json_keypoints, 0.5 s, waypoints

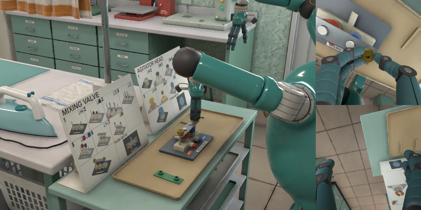R 453 -274 323, 0 0 -100, 0 100 0, 126, tips 0 -75 146, 12 74 147, -12 74 147. L 428 121 110, 0 2 -100, 57 -82 -2, 16, tips 0 18 145, 12 -15 146, -12 -16 146. Base. Camera -342 1385 798, 55 -73 -40, -80 -61 0
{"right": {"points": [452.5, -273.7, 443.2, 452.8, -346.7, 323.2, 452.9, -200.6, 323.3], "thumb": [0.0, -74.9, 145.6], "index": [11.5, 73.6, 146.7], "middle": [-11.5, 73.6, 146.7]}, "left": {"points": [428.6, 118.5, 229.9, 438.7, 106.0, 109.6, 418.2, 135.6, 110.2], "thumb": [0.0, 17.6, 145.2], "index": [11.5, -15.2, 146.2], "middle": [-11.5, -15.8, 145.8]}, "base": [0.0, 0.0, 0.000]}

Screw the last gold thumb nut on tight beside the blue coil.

{"right": {"points": [452.2, -274.0, 444.1, 452.5, -346.9, 324.1, 452.6, -200.8, 324.2]}, "left": {"points": [423.6, 120.3, 229.9, 421.4, 113.7, 109.6, 433.0, 131.0, 110.3], "thumb": [0.0, 5.4, 140.1], "index": [11.5, -6.4, 143.3], "middle": [-11.5, -7.0, 142.8]}, "base": [0.5, -0.4, 0.000]}
